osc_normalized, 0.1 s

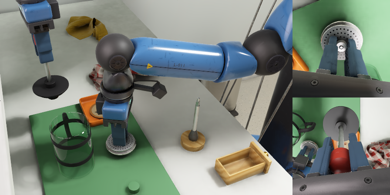R 707 -31 221, 0 0 -100, 7 -100 0, 27. L 587 111 47, 0 0 -100, 50 87 0, 17. Base. Camera 746 624 579, -31 -72 -62, -92 39 1

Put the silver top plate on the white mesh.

[0.000, 0.000, 0.000, 0.000, 0.000, 0.000, 0.62, -0.002, 0.003, -0.003, 0.000, 0.000, 0.000, 0.76, 0.000, 0.000, 0.000]
